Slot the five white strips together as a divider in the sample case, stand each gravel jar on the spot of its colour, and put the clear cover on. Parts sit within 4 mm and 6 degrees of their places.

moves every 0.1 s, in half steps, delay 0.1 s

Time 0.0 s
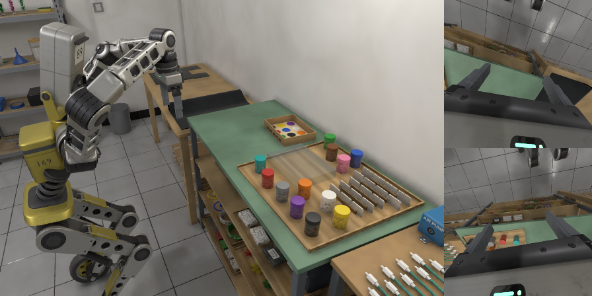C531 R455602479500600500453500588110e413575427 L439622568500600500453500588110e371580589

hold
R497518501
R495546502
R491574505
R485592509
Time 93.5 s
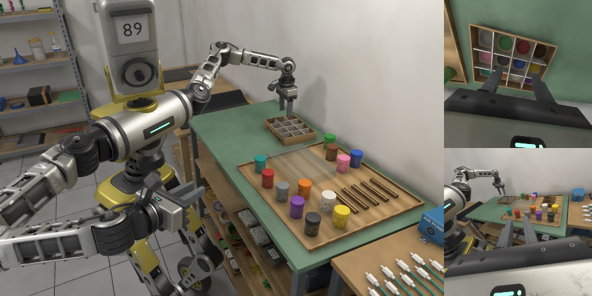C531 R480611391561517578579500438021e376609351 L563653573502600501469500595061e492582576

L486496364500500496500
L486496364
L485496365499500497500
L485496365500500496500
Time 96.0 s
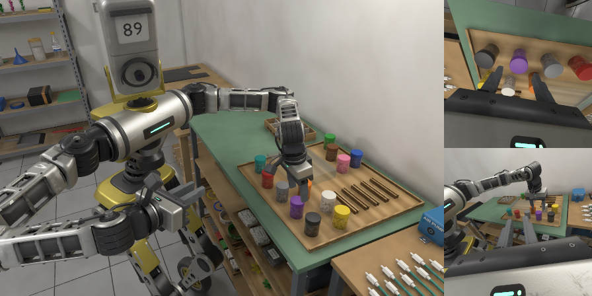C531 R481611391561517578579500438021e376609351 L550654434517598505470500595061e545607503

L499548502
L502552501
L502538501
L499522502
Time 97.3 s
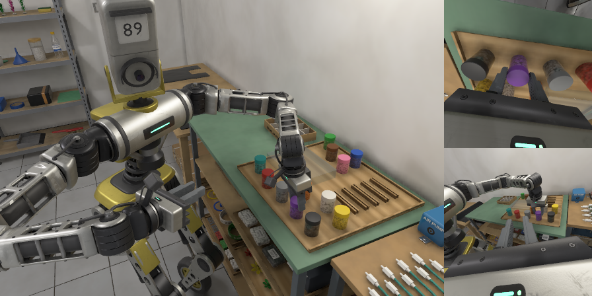C531 R481611391561517578579500438021e376609351 L550665435516598506470500595043e544612504

L499434502
L501408507500498500500
Re500502500 L503402521500496500500e502446514
L511424562500492500500e501450555
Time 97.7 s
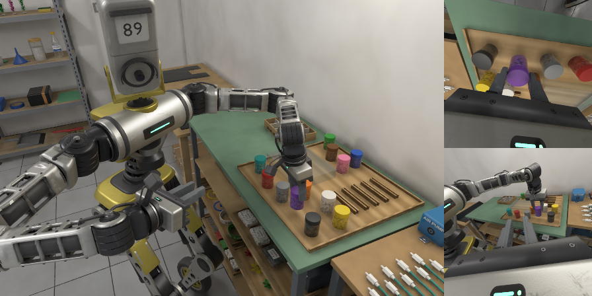C531 R481611391561517578579500438021e376609351 L550653435516599505469500595043e545607504

L518458605500486500500e496476599
L522484629500482500500e486492621
L522496634502480501500
L521500635502480501500
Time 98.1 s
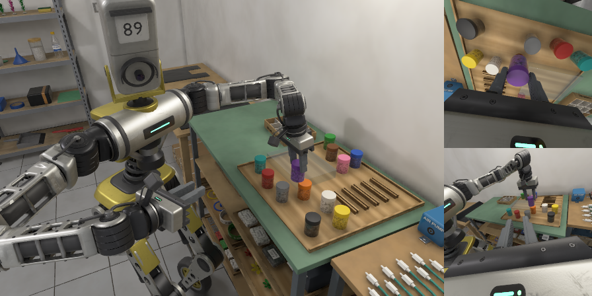C531 R481611391561517578579500439021e376609351 L553642455516598506461501592043e543600523

L523500636502480501500
L523500636502482501500
L522500634500482500500
L522500634500480500500
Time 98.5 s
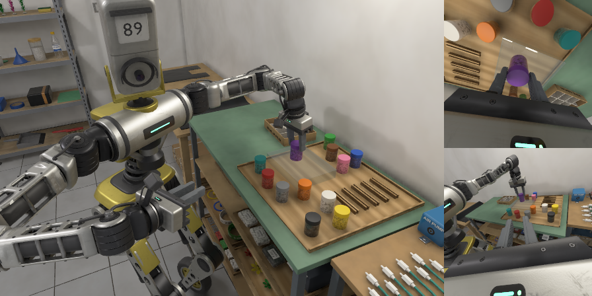C531 R481611391561517578579500439021e376609351 L557641481515599509449500586043e533602548

L522500634502480501500
L522500634502482501500
L524500634501482498500
L524498634501480498500
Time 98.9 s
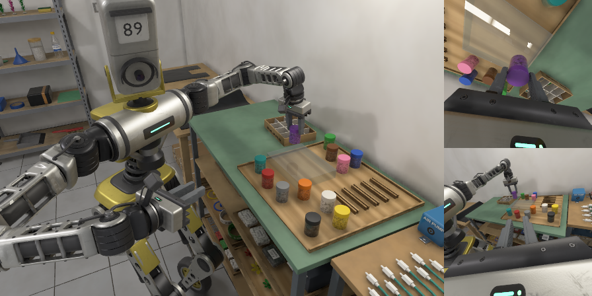C531 R481611391561517578579500439021e376609351 L562642510513599511437500578043e516602567

L522498634502480501500e441504537
L522498634502482501500e448504527
L522500634501482498500e458502520
L522500634501480498500e469500514
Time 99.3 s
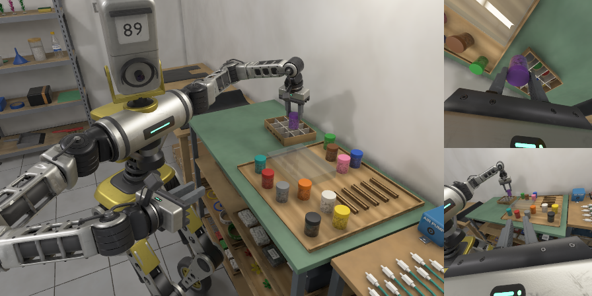C531 R481611391561517578579500438021e376609351 L566642540511599512427500568043e502603575

L523500632500480500500e481500507
L525498633502482501500e495498502
L523500632503482499500e505498498
L523504623501482498500e514498493
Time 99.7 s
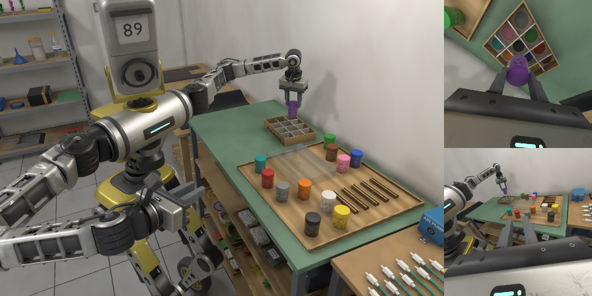C531 R481611391561517578579500438021e376609351 L571642573509599514417500555043e497603577

L520510604501484498500
L514520561
L506526520502498501500
L503518499502500501500
